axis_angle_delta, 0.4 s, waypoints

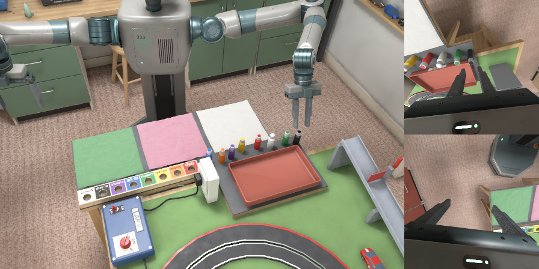R 463 -469 232, 0 1 -100, 0 100 1, 128. L 483 576 120, 41 7 -91, -18 98 0, 37. Camera 1424 136 1130, -66 4 -75, 4 100 1

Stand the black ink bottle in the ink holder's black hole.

right position: -1.4 -3.2 0.0; rotation: -0.93 0.36 -0.10 0.4
left position: 0.0 0.0 -1.0
